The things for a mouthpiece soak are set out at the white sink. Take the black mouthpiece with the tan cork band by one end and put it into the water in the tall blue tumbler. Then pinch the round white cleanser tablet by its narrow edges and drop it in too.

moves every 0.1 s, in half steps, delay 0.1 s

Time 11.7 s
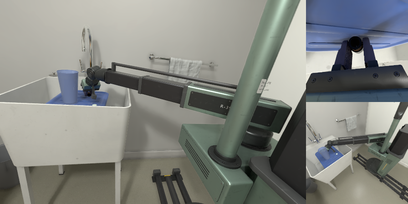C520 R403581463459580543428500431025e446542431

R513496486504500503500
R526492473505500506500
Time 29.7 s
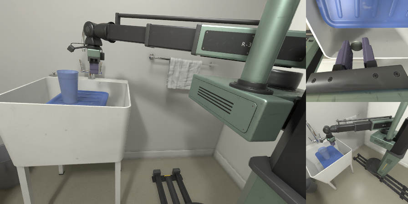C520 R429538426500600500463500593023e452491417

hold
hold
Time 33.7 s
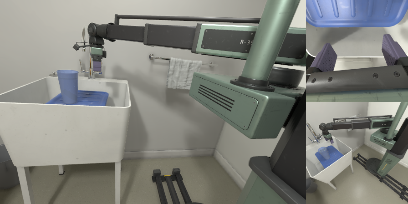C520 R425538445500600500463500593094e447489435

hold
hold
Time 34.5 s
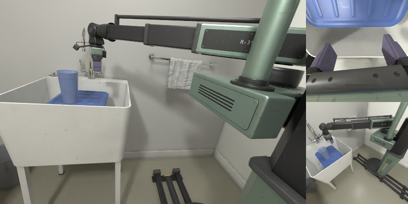C520 R425538445500600500463500593094e447489435

done
